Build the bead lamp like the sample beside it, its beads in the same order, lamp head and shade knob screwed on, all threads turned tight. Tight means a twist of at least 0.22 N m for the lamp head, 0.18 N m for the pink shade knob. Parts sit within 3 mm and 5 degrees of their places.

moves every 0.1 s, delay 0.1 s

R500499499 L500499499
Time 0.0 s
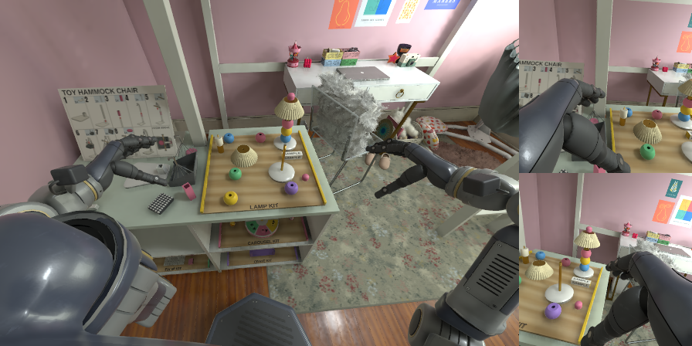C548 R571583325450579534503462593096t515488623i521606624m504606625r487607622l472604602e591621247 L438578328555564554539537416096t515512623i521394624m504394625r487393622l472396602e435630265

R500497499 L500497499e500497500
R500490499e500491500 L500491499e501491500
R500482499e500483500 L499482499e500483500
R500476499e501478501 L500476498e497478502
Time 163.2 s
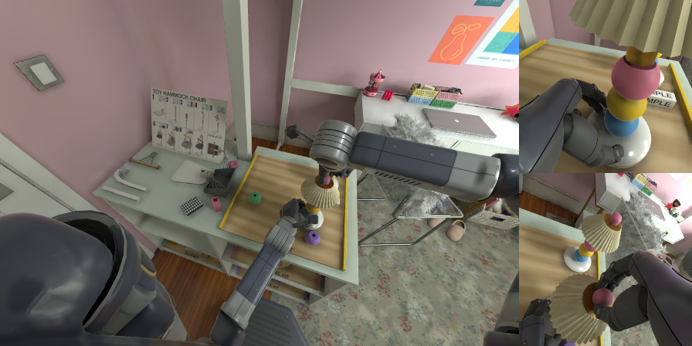C548 R550604338500600500568500573019t514531624i524564624m507566625r490542556l478541552e606547286 L546657337565573521521509403058t515490624i523417626m506417625r490460566l479461559e479627235

hold
Rt506525490i498490497m498486494
R502501502500500500500t502509497i499497499m499495498 Lt487506498m499499500
Rt500499500i500501500m500501500
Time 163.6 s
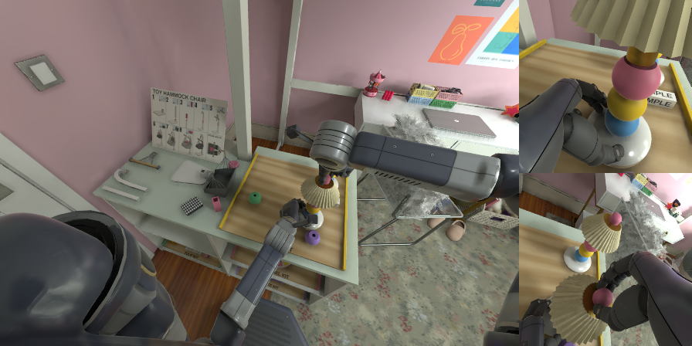C548 R550604338500600500568500573020t514531624i524564625m506566625r490543556l478541551e606547286 L546657337565573521521509403058t515490625i523417626m507417626r490460566l479461559e479627235

Rt500498500i500502500m501502500
R502501501500497500500t500498500i500503500m501503500 Lt488506498
R501501501499481500500t500497500i500504500m501504500e507495493
R502502501499464501500t501501500i500498501m499495500r500497510l501498509e521494479
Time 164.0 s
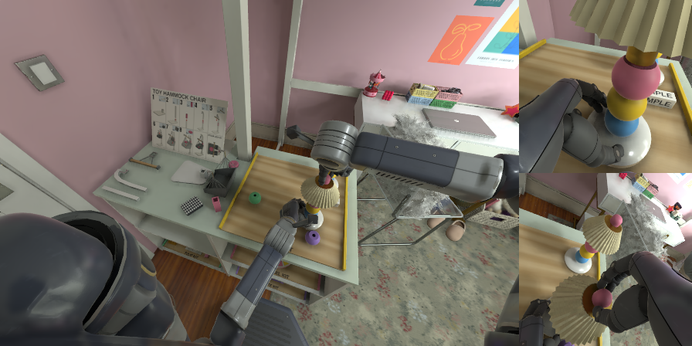C548 R550604338500600500563500578026t514527624i524567625m507569625r490543556l478541551e606547285 L546657337565573521521509403058t515490624i523417626m507417625r490460566l479461559e479627235

R502503501500456501500t501500500m499494500 Lt488506499
R502502501500458500500r500498509
R501502501500475500500i500494500m500499500 Lt489505499
R500502501500492501500i500493499
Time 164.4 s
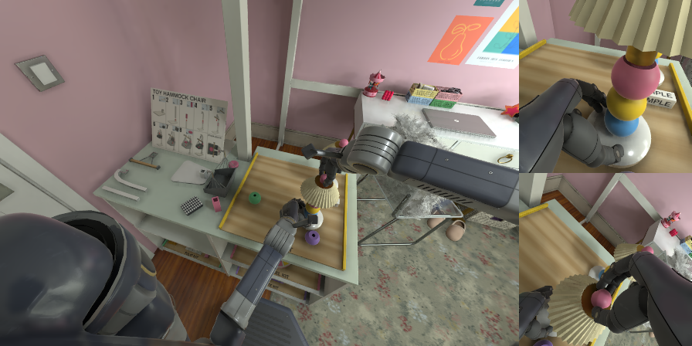C548 R551604338501600500509500600024t515526624i524565626m506565626r490540566l479539560e618549273 L545657337565573521521509403058t515490624i523417626m506417625r490460566l479461559e478627235

Rt500506499i499496499m500496498
R502502501500501500500t502520494i498492497m499488495r500500498l500500498
R502502501500512500500t503526491i498490496m499486494r500500497e488490514 Lt489505499
R502502501500524500500l501500497
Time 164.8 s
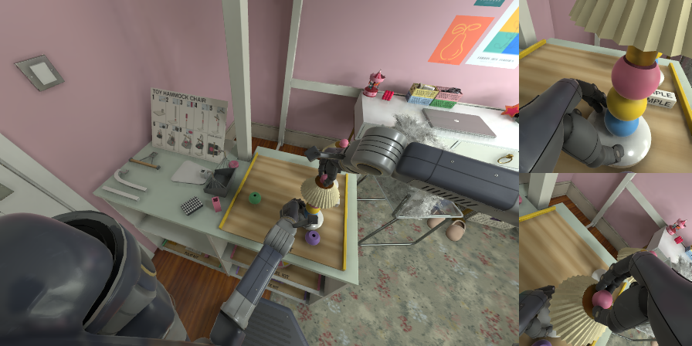C548 R550604338500600500509500600020t515528624i524562625m506565625r490540565l479539559e619550272 L546657337565573521521509403058t515490624i523417626m506417625r490460566l479461559e478627235

R502502502500530500500t504526491i498488496m499484494r500500497l501501497
R503502502500531500500t506529488i498487495m499482492r500500497e472491528
R503502501500531500500t507532486i497486494m499480491l500500498
R503502500499529500500i497487495r500500497l500500498
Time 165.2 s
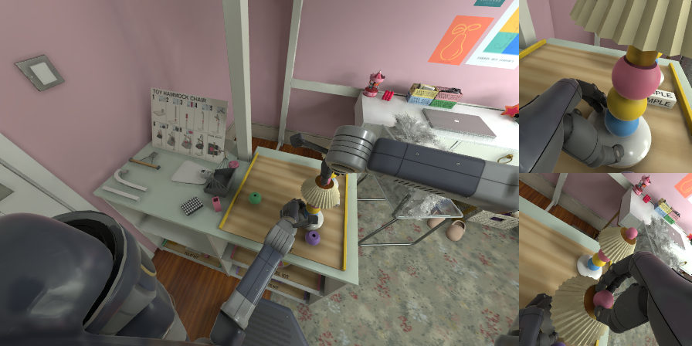C548 R550604338500600501551499586018t512529623i524560625m505565626r490540561l479540556e612547280 L546657337565573521521509403058t515490624i523417626m507417625r490460566l479461559e479627235

R503501501499517500500t509531487l500500498 Lt490505500m498499501
R503501500500506500500r500501497l500501498e489495508
hold
Rt510531487r500501498l500501498 Lm498499500
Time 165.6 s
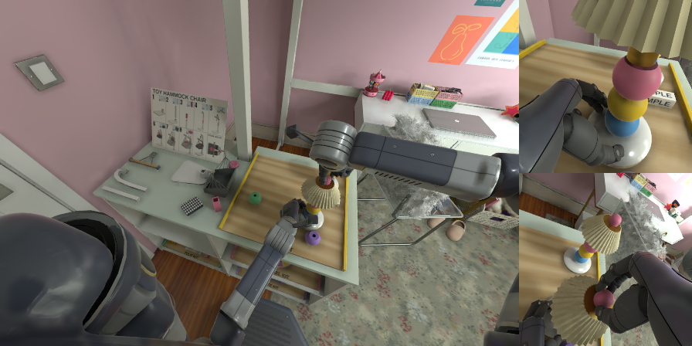C548 R550604338500600501568499573018t511530623i524561625m505566626r490541558l478540553e606547286 L546657336565573520521509403058t515490625i523417626m507417626r490460566l479461559e479627235

R502502501
Rt506518494i498492497m501488495 Lt497499500i500502500m499502500r500500499
R502502500499499501500t500502500i500499500m500499500r500500501l500500501 Lt499494499i500504499m500504499r500500497l500500498
Rt500499500i500501500m500501500 Lt500489499i500506500m500506499l501500497
R502502500499500500500t500497500i500502500m499502500 Lr500500497
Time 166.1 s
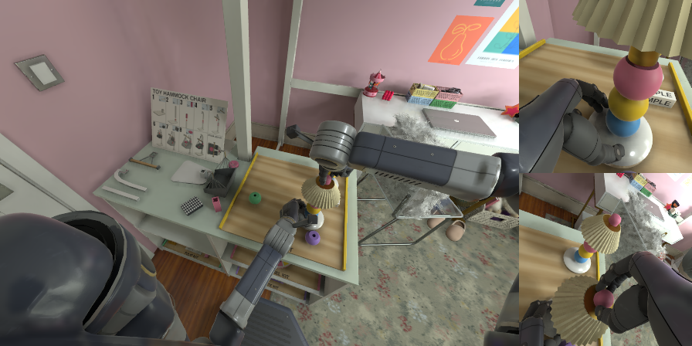C548 R551604338500600501568499574020t511530623i524561625m505567626r490541557l478541552e606547285 L546657336565573520520509402057t517489625i523418625m507416625r490460565l479461559e478627235

R503502500499492500500t500497500i500503500m499503500 Lt498492499i500501500m499505499r500500497l501499497
R503502500499474500500t501493500i499507500m500505499r500499502l500500501e516497486 Lt498494500i500498500m498504500r500500497
R502503500499459501500t504504501i499500500m502498499r500499508l501498507e526499475 Lt497496500i500497500r500500497l500500498
R502502501500454501500t504505501i499499500m502499499 Lt497497500i500497500m498503500r500499498l500499499
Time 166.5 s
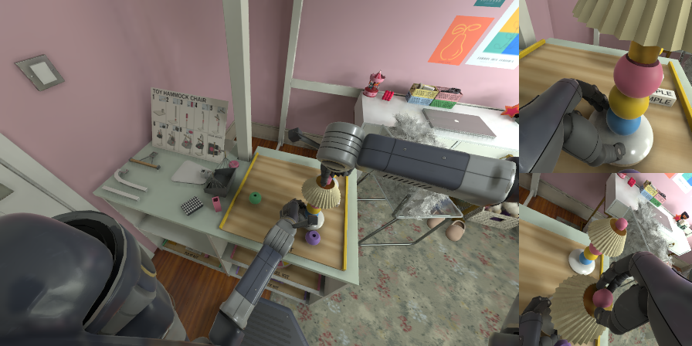C548 R551604338500600500560500580026t511527624i524565625m504570626r490541558l478541553e610547282 L546657336565573520520509402055t518489624i523422625m508415625r490460562l479460556e478627235

R502502502501463501500t503505501i500499500m501500500e518504478 Lt497498500r500499500
R501502502501482501500t501505500i500501500m500502500 Lt497499500l500500501
R501502502500495500500t501511497i500494499m500495499r500500499l500500499 Li500499500r500500502l500501502
R501502502500498500500t502519493i499489497m500489497r500500497l500500497 Lm499502500r500500502l500501502
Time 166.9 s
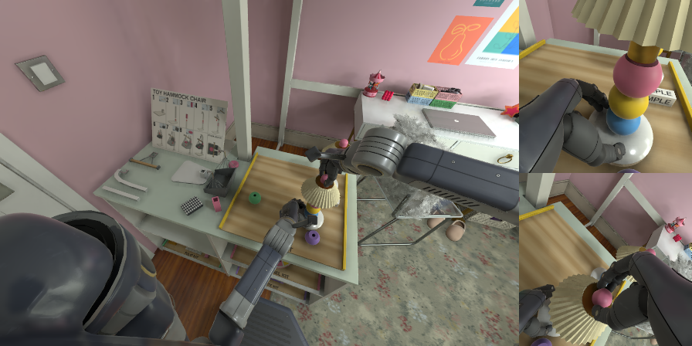C548 R551604338500600500507500600025t515529625i524567626m506571625r490540566l479539560e620549272 L545657337565573520520509402056t518488625i523419625m508415625r490459560l479459554e478627236

R502502503500505501500t502517494i499490497m500490497l501500497 Lt497500500r500500502l500500502
R502501502500518501500t502520493i498491497m500491497r500500497 Lr499500502
R502501502500527500500t503524491i498490497m499490496r500500497l501501497 Ll500500502
R502501502500530500500t505527489i498488496m499488495e473487528 Li500499500
